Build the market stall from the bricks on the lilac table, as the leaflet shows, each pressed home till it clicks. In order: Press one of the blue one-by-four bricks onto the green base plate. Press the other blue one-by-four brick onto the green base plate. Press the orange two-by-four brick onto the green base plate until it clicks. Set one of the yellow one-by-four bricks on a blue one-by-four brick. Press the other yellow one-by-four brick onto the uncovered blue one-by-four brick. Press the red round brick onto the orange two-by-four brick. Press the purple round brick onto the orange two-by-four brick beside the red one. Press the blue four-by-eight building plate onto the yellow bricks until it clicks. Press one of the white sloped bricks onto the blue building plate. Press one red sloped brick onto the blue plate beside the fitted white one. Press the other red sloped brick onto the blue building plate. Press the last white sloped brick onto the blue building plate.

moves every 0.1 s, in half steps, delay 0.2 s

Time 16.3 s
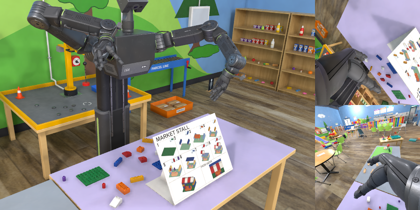C522 R459580536555566448431500428081t513489603i520589604m505590605r491533556l483532550e377540585 L578636612430560460481431430081t513510603i518411604m503410605r489410602l476412586e577564679

R497546502e501550502 L498546501e499552498
R498536504e501546504 L498534501e497544500
L498520501
hold
hold
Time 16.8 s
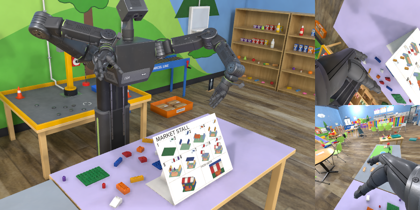C522 R459589536555566448431500428081t513489603i520589604m505590605r491533556l483532550e377551586 L578646612430560460481431430081t513510603i518411604m503410605r489410602l476412586e577574679

hold
L511502519500494500500
L526500536500488500500
L545500559500480500500
L557500575500476500500
L564500582500474500500e505502568
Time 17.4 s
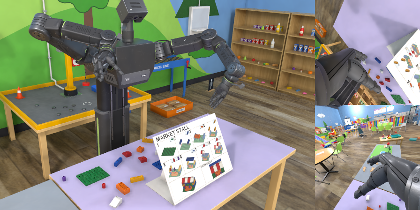C522 R458590536555566448431500428081t513489603i520589604m505590605r491533556l483532550e377553586 L579646614431560458483431430081t513510603i518411604m503410605r489410602l476412586e578576681

L564500582500474500500e502498560
R498500501 L555500569500476500500e500496547
L541498554500482500500e499498536
L525498534
L511500519
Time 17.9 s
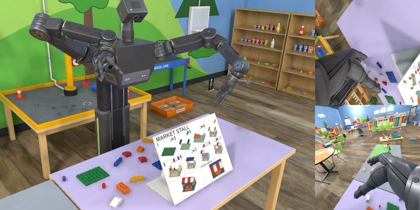C522 R459590536555565448431500428081t513489603i520589604m505590605r491533556l483532550e377553586 L592646629440559447496431428081t513510603i518411604m503410605r489410602l476412586e579576694

L503500508502498499500
hold
hold
hold
hold
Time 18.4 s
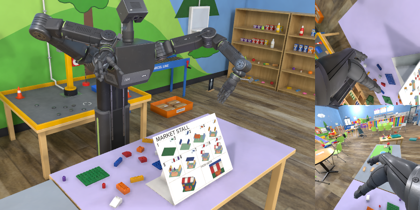C522 R459590536555566448431500428081t513489603i520589604m505590605r491533556l483532550e377553586 L596646633442560444499431427081t513510603i518411604m503410605r489410602l476412586e579576697

hold
L497498500
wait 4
R498506501504500495500
R502522503515502484500e493514490
R510544507533504464500e485532483
R525568517555508443500e477550475
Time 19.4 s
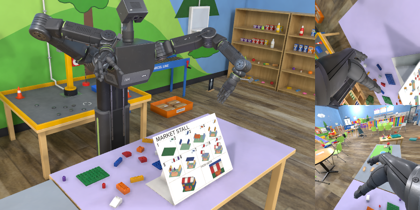C522 R459590536555565448431500428081t513489603i520589604m505590605r491533556l483532550e377553586 L596646632443560444499431427081t513510603i518411604m503410605r489410602l476412586e578576697

R541586530579512418500e471576464
R564594548602518399500e470598455
R589590569628526383500e477620445
R616570592655534373500e490642435
R638540605683542370500e511660426
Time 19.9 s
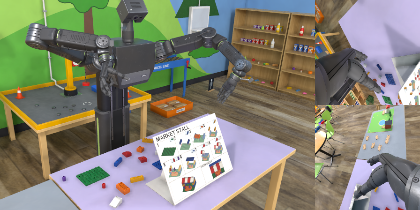C522 R466604540579553468439556444081t513489603i520589604m505590605r491533556l483532550e373564581 L596646632443560444499431427081t513510603i518411604m503410605r489410602l476412586e579576697

R651506610710546378500e536666417
R659478607735544395500e568666414
R659462597753540421500e600660416
R662466588765530450500e638644418
R665488588767520480500
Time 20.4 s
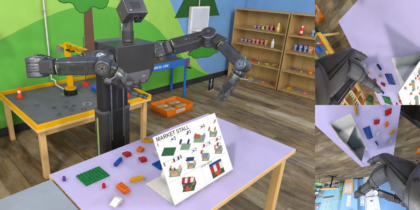C522 R494610560596502474516577562081t513489603i520589604m505590605r491533556l483532550e375595566 L596646632443560444499431427081t513510603i518411604m503410605r489410602l476412586e578576697

R667522599759512510500
R664562618743508539500e701576451
R649602641717508565500e707550469
R620638660685510586500e703522487
R583662667650518599500e692496499 L497498502
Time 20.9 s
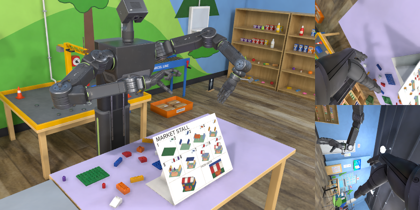C522 R527611579592537487539423551081t513489603i520589604m505590605r491533556l483532550e408619551 L596646632443560444499431427081t513510603i518411604m503410605r489410602l476412586e578576697

R543674659613524606500e676476511
R507672636579530603500e657462520
R477658605550532592500e635456526
R461634573526532580500e610454526
R458604545510528562500e586464527
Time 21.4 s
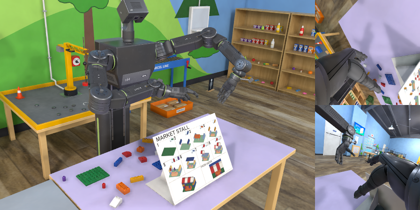C522 R544643612556573540582457463081t513489603i520589604m505590605r491533556l483532550e446621551 L596646633443560444499431427081t513510603i518411604m503410605r489410602l476412586e578576697

R463572524501522546500e562470522
R474542512498514528500e538482515
Re520486508
hold
hold
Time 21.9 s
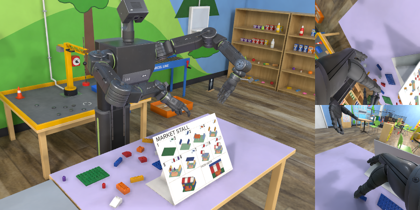C522 R537665622530586542583499444081t513489603i520589604m505590605r491533556l483532550e462615555 L596646633443560444499431427081t513510603i518411604m503410605r489410602l476412586e578576697

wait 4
R496498501
hold
hold
hold
R496526501t500504501i500493501m500496500
R497556500t500510501i500487501m500490500
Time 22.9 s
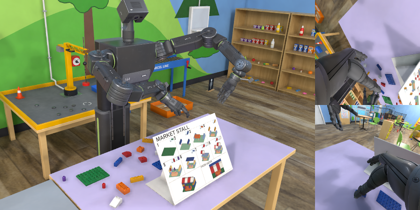C522 R536666622528587541582500443081t513489603i520589604m505590605r491533556l483532550e463614556 L596646633443560444499431427081t513510603i518411604m503410605r489410602l476412586e578575697

R497592500t500511501i500486501m500488500e493560515
R497614500t500513500i500489500m500488500e492570520
R496628501t500512500i500489500m500488500e490576524
R496630501t500512500i500489500m500488500e488578528
R496626501t500513500i500490500m500488500e488574531
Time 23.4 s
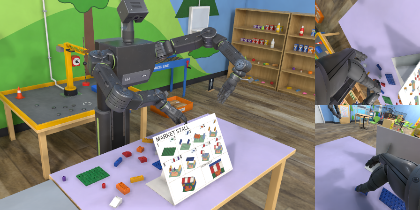C522 R536681622528587541582501443058t513503605i520572606m505576605r491533556l483532550e462622557 L596646633443560444499431427081t513510603i518411604m503410605r489410602l476412586e578576697

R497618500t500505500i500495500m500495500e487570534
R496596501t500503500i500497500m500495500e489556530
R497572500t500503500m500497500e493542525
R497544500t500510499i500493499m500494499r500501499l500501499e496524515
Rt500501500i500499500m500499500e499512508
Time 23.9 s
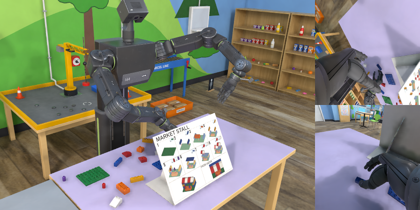C522 R536705622528587541583501444035t513515605i520561606m505563605r491533556l483532550e460637564 L596646633443560444499431427081t513510603i518411604m503410605r489410602l476412586e578576697

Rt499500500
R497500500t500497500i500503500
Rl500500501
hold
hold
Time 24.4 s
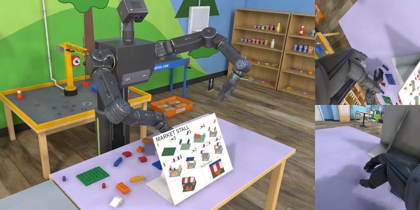C522 R536709622528587541583500444030t512518604i520560605m505561605r491534555l482533550e459640566 L596646633443560444499431427081t513510603i518411604m503410605r489410602l476412586e578575697

R503494490499496498500
R512488476500490497500
R521486458502480499500
R531492443502472499500e516446474
R533498439500470500500
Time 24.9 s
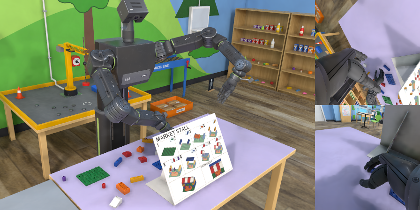C522 R537708620527587542584500446030t513518604i520561605m505561605r491534555l482533550e459639565 L596646633443560444499431427081t513510603i518411604m503410605r489410602l476412586e578575697

R528506450500476500500
R517508465500484500500
hold
R501500492
hold
